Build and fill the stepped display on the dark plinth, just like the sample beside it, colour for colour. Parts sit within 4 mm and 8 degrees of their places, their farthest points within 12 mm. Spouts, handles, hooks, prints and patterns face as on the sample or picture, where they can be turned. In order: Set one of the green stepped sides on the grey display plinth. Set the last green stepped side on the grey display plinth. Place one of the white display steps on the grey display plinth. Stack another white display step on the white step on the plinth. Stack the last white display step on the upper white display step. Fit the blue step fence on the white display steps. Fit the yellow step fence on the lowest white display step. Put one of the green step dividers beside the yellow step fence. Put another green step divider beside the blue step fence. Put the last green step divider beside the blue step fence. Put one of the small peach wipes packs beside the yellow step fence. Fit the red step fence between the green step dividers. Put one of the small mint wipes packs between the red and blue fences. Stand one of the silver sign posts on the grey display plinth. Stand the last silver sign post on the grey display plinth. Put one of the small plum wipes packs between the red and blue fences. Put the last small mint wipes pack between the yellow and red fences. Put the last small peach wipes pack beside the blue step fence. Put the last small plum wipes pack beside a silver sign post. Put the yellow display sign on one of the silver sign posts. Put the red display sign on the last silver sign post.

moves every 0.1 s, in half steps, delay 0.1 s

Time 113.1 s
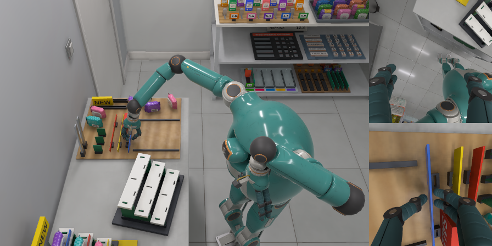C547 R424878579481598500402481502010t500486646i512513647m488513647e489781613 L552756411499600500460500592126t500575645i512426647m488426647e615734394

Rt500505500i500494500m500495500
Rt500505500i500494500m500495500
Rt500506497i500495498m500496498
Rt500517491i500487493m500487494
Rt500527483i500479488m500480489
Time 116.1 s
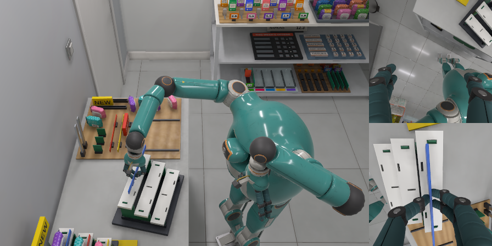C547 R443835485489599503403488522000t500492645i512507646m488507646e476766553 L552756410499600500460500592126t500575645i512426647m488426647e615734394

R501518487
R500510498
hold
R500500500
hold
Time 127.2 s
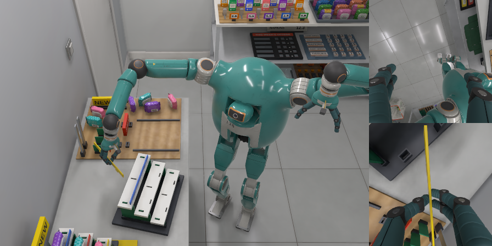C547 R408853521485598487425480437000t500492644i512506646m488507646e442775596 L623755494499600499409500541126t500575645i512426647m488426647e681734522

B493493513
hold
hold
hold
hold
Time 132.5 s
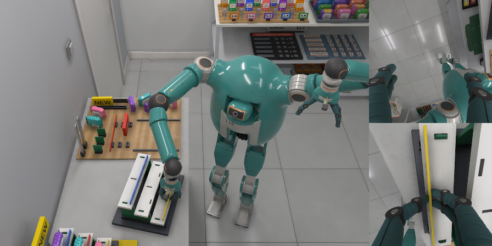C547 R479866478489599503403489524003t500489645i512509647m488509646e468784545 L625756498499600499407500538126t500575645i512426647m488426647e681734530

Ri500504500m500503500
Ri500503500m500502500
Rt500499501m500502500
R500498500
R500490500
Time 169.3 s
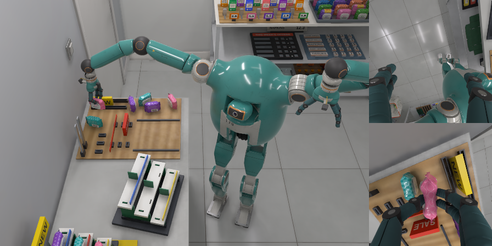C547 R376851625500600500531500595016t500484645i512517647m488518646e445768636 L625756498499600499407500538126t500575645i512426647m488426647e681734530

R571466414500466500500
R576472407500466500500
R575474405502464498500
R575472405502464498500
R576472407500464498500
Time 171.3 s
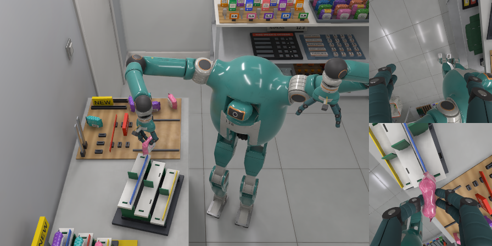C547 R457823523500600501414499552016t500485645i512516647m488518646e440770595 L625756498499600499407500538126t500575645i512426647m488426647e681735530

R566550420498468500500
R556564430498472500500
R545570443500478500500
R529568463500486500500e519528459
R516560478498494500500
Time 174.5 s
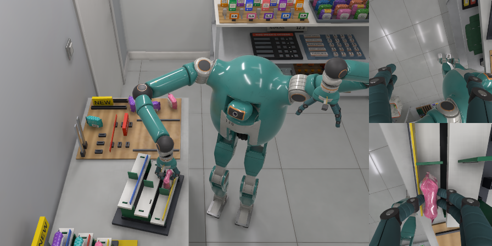C547 R477857500500600501403500523024t500479645i512520647m488521647e448789568 L625756498499600499407500538126t500575645i512426647m488426647e681734530

hold
hold
R500498500
R500490500
R500476500
R498456502500498500500
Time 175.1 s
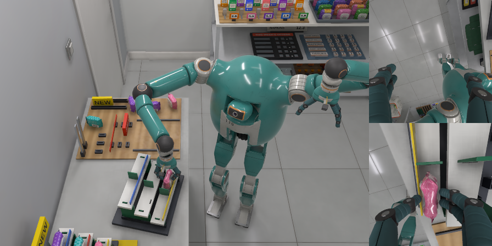C547 R477856500500600501403500523033t500474645i512524647m488524647e448788568 L625756498499600499407500538126t500575645i512426647m488426647e681734530

R494440508500490500500t500504500i500496500m500496500
R481430523500474500500t500505500i500495500m500495500
R466428538498458502500i500495500m500495500
R449440556499440504500t500505500i500495500m500495500e475460563
R439456567501426504500t500504500i500495500m500495500e474466577
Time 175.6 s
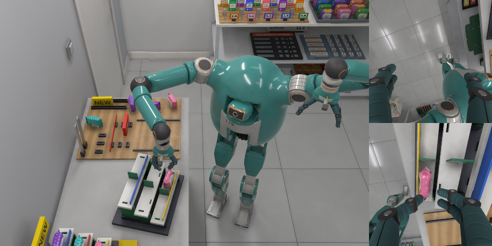C547 R473840505499600500400499505025t500478645i512520647m488520647e446780574 L625756498499600499407500538126t500575645i512426647m488426647e681734530

R436476572501420504500t500501500i500499500m500499500e474478586
R434492572499418504500t500503499i500498499m500498499e478486593
R434502572499418504500t500501500i500499500m500499500e484488594
R432498571497416505500t500502499i500498499m500498499e493478596
R435508574497416503500i500498500m500498500e499482597
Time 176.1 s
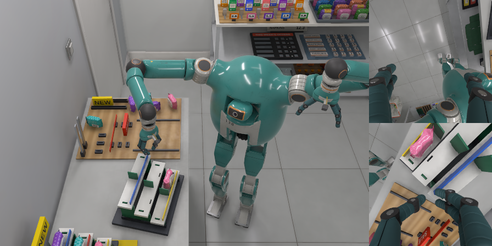C547 R455833524496600496424495436017t500483645i512516646m488516646e439774599 L625756498499600499407500538126t500575645i512426647m488426647e681734530

R435514574497418503500e505482595
R432520573497418503500t500501500
R432530571496416501500
R431530569496418501500t500499501
R436536570496420501500t500500501i500499500m500499500
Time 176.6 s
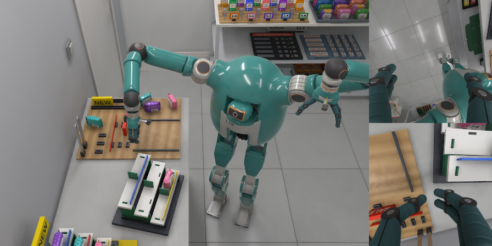C547 R437838544499600490492490401014t500484644i512515646m488514646e441768624 L625756498499600499407500538126t500575645i512426647m488426647e681735530

R436538570496420499500t500499501i500501500m500501500
R435538568496420499500
R435538566496420499500
R435538568496420499500
R436538570498420498500
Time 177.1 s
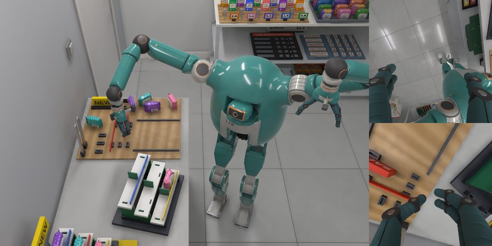C547 R419848563509599489561486422015t500483645i512515646m488515646e445765633 L625756498499600499407500538126t500575645i512426647m488426647e681735530

R435538568498418498500
R438540563497422497500
R443544558499428496500
R459550544500446498500
R476554528500466500500
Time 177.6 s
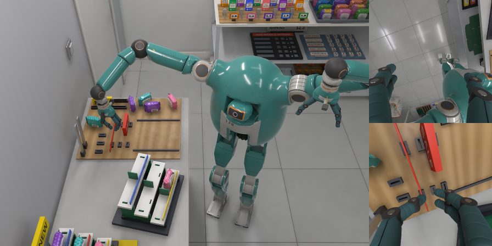C547 R402859582519598497597481483015t500483645i512515646m488515646e442771629 L625756498499600499407500538126t500575645i512426647m488426647e681735530

R487546513500482502500
R495534503
R500520500
hold
hold
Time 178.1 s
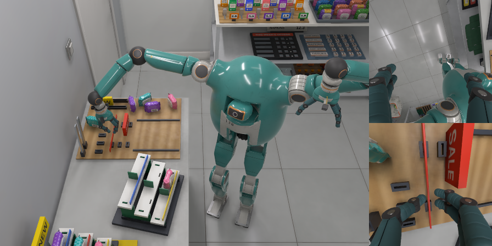C547 R398870586519598500598481499015t500483645i512515646m488515646e440777626 L625756498499600499407500538126t500575645i512426647m488426647e681735530

hold
R500506498
R500514498
R502524498
R502530498
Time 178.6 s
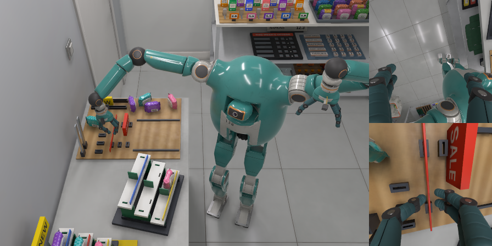C547 R399872586519598500598481498015t500483645i512515646m488515646e440778625 L625756498499600499407500538126t500575645i512426647m488426647e681735530

R500526498
R498518500t500504500i500497500m500497500
R500510500t500505500i500496500m500496500
Rt500505500
Rt500505500i500496500m500496500
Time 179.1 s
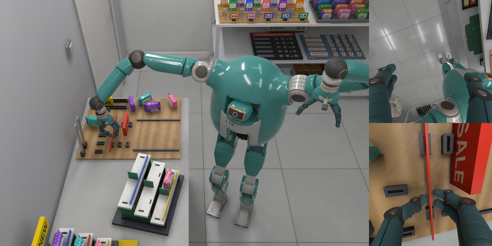C547 R399877585519598500598481498009t500487645i512513646m488513646e439782624 L625756498499600499407500538126t500575645i512426647m488426647e681735530

Rt500505500i500496500m500496500
Rt500505500i500496500m500496500
Rt500500499i500496500m500495500
Rt500506497i500496498m500496498
Rt500518490i500488494m500488494
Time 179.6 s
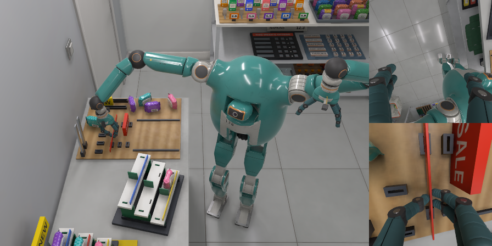C547 R399877585519598500598481498002t500490646i512509647m488509647e439781624 L625756498499600499407500538126t500575645i512426647m488426647e681735530

Rt500528483i500481490m500481490
R500498500t500529481i500479489m500479489
R500490500t500528482
R502478500
R505458495
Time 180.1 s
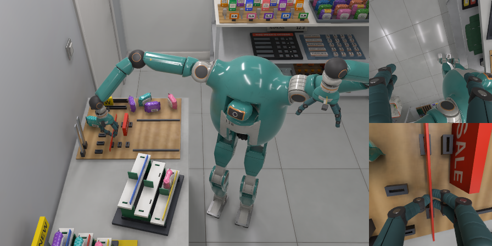C547 R398876585519598500598481498000t500493644i512508646m488508646e439781624 L625756498499600499407500538126t500575645i512426647m488426647e681735530

R510438488t500527483
R518424471500502500500
R531418454
R541420436500504500500
R548426424500506500500
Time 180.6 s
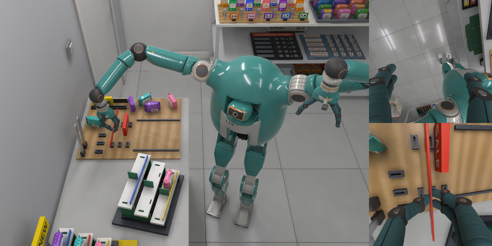C547 R404857577518598500598482497000t500493644i512508646m488508646e441773628 L625756498499600499407500538126t500575645i512426647m488426647e681735530

R553432416500506500500
R556438412500504500500e495492470
R556442410500504500500
R557440407500506502500i500479488m500478488
R558442409500506502500
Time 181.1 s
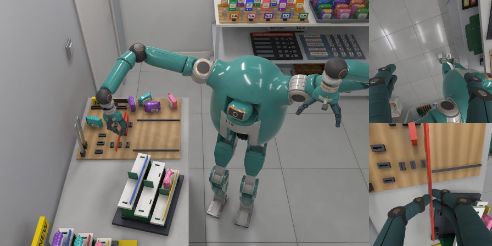C547 R419839553517599499598483492000t500493644i512508646m488508646e441770622 L625756498499600499407500538126t500575645i512426647m488426647e681734530

R558442409500506500500
R557446407500506500500
R559454407500506502500
R560464403500506502500
R562476400500506500500
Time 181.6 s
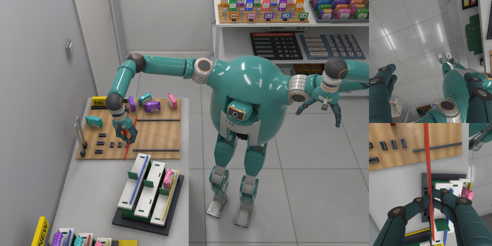C547 R435825527515599498598485486000t500493644i512508645m488508646e439772604 L625756498499600499407500538126t500575645i512426647m488426647e681735530

R563486398500506500500e519502403
R563496398500506502500e527500402
R564506400500506502500
R563520404500506502500
R556536410498506502500
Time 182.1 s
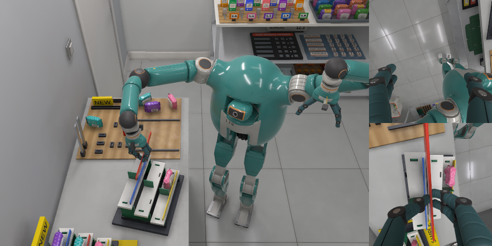C547 R452824499514599498597486480000t500493644i512508645m488508646e445774577 L625756498499600499407500538126t500575645i512426647m488426647e681734530

R548554422498504502500
R536568443500504502500
R522570462
R510566479e511526483
R503556493
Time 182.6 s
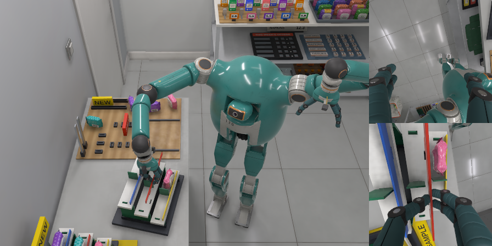C547 R462840483512599498597488477000t500493644i512508645m488508646e455782559 L625756498499600499407500538126t500575645i512426647m488426647e681734530

R502540498
R500526500
hold
R500502500
hold
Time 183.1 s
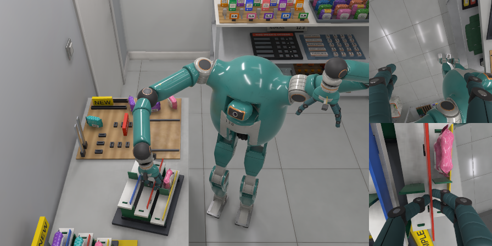C547 R462848482512599498597488477000t500493644i512508645m488508646e455786558 L625756498499600499407500538126t500575645i512426647m488426647e681734530

hold
R496502499500502498500
R493504497497502497500
R495508497497500495500
R498512498499500496500
R498514498
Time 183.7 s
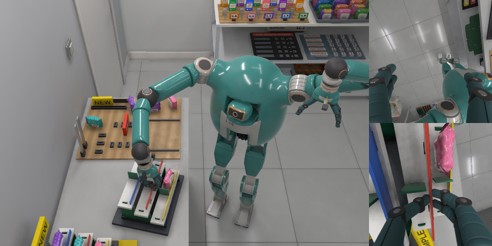C547 R462849482515599496596485477000t500493644i512508645m488508646e455787558 L625756498499600499407500538126t500575645i512426647m488426647e681734530

R500514498
R500518500
R500520502
R500516500
R500510500
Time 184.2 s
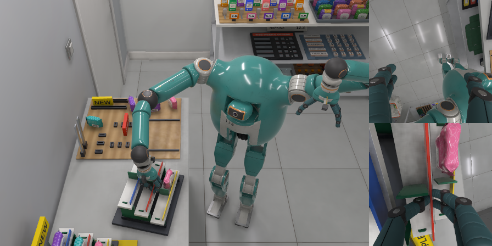C547 R461853482515599496596484477000t500493644i512508645m488508646e455789558 L625756498499600499407500538126t500575645i512426647m488426647e681734530

R500506500t500526484m500478487
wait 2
Rt500514493i500489495m500488495
Rt500501500i500499500m500500501
Rt500499500i500501500m500501500
Rt500498500i500502500m500502500
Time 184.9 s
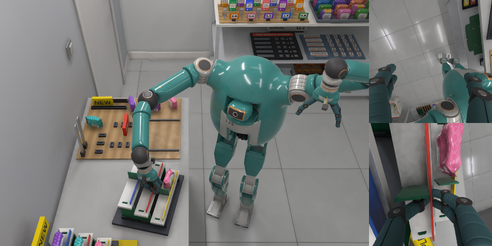C547 R461855482515599496596484477001t500491645i512509646m488509646e455790558 L625756498499600499407500538126t500575645i512426647m488426647e681734530

Rt500497499i500503499m500503499
hold
Ri500502500
Rt500498501m500502501
R500494500t500497501i500502501m500502501
R500484500
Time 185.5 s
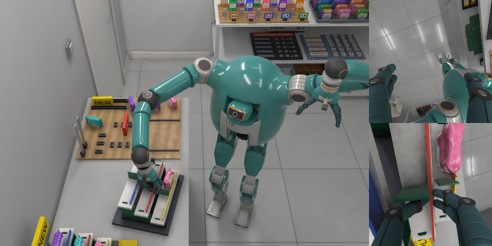C547 R461855482515599496596484477007t500488644i512512645m488512646e455790558 L625756498499600499407500538126t500575645i512426647m488426647e681734530

R500468500i500502501
R502450500m500501500
R502436500t500491500i500509500m500509500
R500426500t500486500i500514500m500514500e502460500
R495426507500506500500e499458506
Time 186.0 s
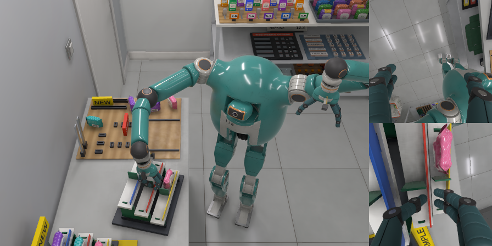C547 R462844481515599496596485477015t500484645i512515646m488515646e455785558 L625756498499600499407500538126t500575645i512426647m488426647e681734530

R491430514500514500500e493462516
R482442529502528502500
R467462546503548503500
R456476561503564503500
R450490571505574503500
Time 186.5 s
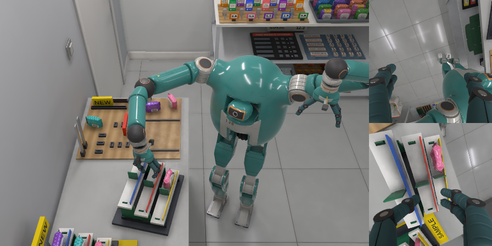C547 R457827487512599494589486456039t500472645i512527646m488527646e451776565 L625756498499600499407500538126t500575645i512426647m488426647e681734530

R449502573505578505500
R449508573505580505500e472484576
R447510575507580503500e479484570
R447512575506580501500e482490566
R447514573506580501500e487492562
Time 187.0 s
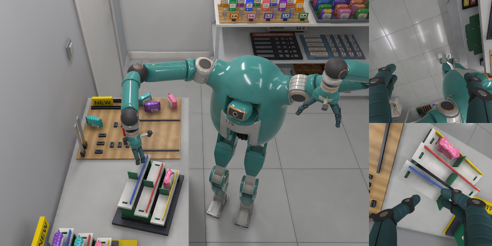C547 R443827508503600493536492407039t500472645i512528646m488527646e442772586 L625756498499600499407500538126t500575645i512426647m488426647e681734530

R447520573508580498500
R447514573506580499500
R447520575507580496500
R447518573507580496500
R447518573507580496500
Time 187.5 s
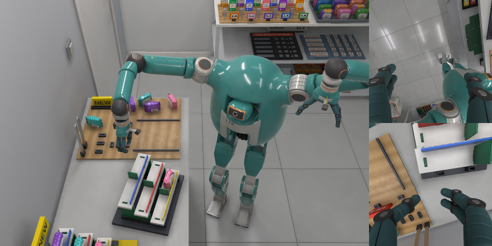C547 R428832529500600498461498408039t500472645i512528646m488527646e440771603 L625756498499600499407500538126t500575645i512426647m488426647e681734531

R447516573505578495500
R447516573503578495500
R447518573503580493500
R445518574503580493500
R445516574503578493500
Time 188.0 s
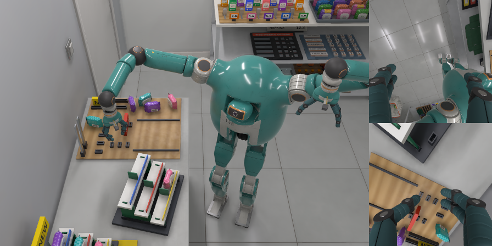C547 R414837549505600501408505460039t500472645i512528646m488527646e440770617 L625756498499600499407500538126t500575645i512426647m488426647e681734531

R447516575503578493500
R447518575501580494500
R445518576499580494500
R445516576496578493500
R447516573495578495500
